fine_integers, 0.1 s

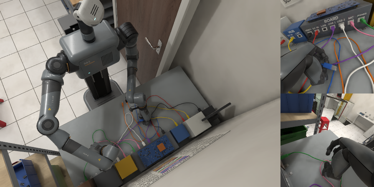R 530 -281 125, 15 -20 -97, -91 -41 -6, 10, tips 17 28 107, 26 65 109, 6 44 75, -13 40 66. L 483 99 1, 2 -30 -96, -94 -33 8, 0, tips 9 -37 105, 25 -56 107, 6 -44 66, -13 -41 59. Base. Camera 674 -149 1342, -26 25 -93, 53 84 7
53005,-28110,12543,25483,-16536,3661,1005,1698,2788,10731,2563,6518,10858,560,4369,7465,-1311,4019,6634,48296,9891,130,23699,-16628,2769,0,919,-3728,10540,2477,-5563,10716,560,-4387,6613,-1331,-4062,5869,0,0,0

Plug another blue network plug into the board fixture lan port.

53028,-28087,12544,25482,-16535,3660,1010,1671,2768,10752,2515,6541,10844,560,4386,7458,-1338,4092,6586,48000,9619,1521,23530,-16407,2384,0,2129,-6206,8951,2290,-3394,9082,560,-4388,6451,-1326,-4139,5703,-1,0,0
